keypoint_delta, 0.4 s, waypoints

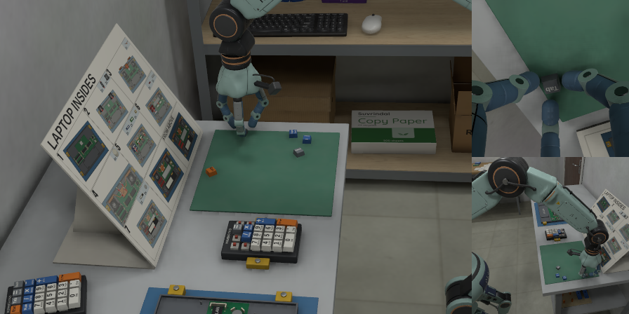R -64 932 1392, 0 100 -1, -91 0 -42, 26, tips 0 -21 146, 19 11 147, -18 11 147. Base. Camera 960, -5 59 81, 100 8 0

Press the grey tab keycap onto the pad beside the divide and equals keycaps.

R499508500504500502496500498t500500500i500501500m500501500 B500500500
